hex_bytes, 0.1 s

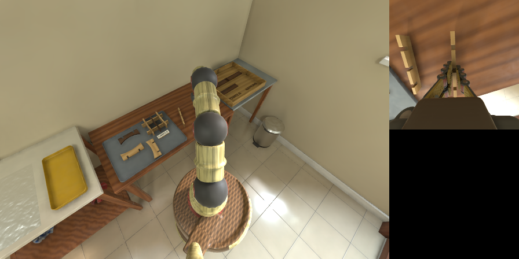R 20 897 820, 0 100 1, 95 0 31, 9. Base. Camera 963, 0 82 57, 100 0 0

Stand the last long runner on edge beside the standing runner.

8027FF81F800800800FFF800800800
